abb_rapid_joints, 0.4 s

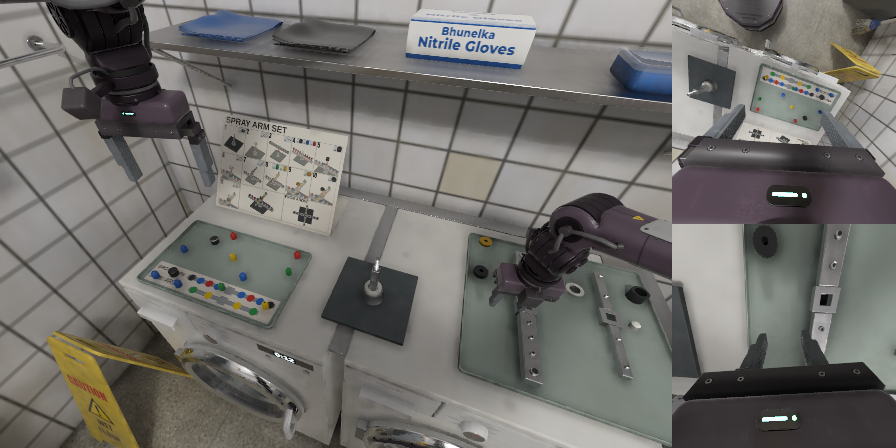R joints 90 53 -108 84 -66 -3 -53, 553 -325 85, 13 -1 -99, -9 -100 0, 48. L joints -29 146 37 88 -84 46 123, 505 309 409, 0 0 -100, 0 100 0, 110. Torso joints 811. Base. Camera 143 13 677, 72 8 -69, 11 -99 0
T_ROB_R: MoveAbsJ [90.0,52.8,-107.8,84.4,-65.8,-3.0,-52.9], vmax, fine, tool0;
T_ROB_R: g_MoveTo 48.1;
T_ROB_L: MoveAbsJ [-28.9,145.9,36.9,87.7,-84.2,46.5,122.6], vmax, fine, tool0;
T_ROB_L: g_MoveTo 110.0;
Set_torso [810.7];
Set_base [0.0,0.0,0.0];

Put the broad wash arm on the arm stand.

T_ROB_R: MoveAbsJ [87.5,49.2,-110.4,67.4,-67.7,6.1,-57.3], vmax, fine, tool0;
T_ROB_L: MoveAbsJ [-29.0,145.5,36.9,88.1,-83.9,46.1,122.9], vmax, fine, tool0;
Set_torso [813.3];
Set_base [-0.2,-0.1,0.0];
